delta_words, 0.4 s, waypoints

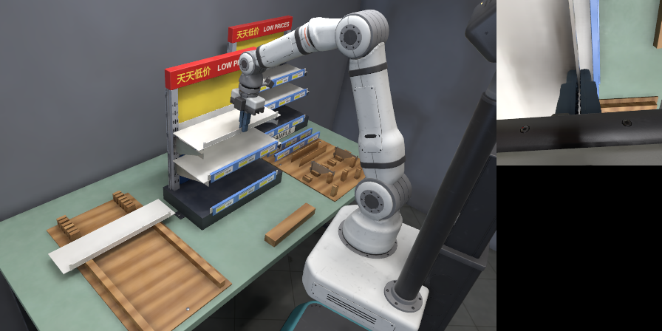R 35 632 1139, -6 100 -2, 72 3 -70, 3. Base. Camera 937, 5 57 82, 100 -8 0

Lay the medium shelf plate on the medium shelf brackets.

R left 4 down 15 away 3 tipaway 0 close 2 B500500500
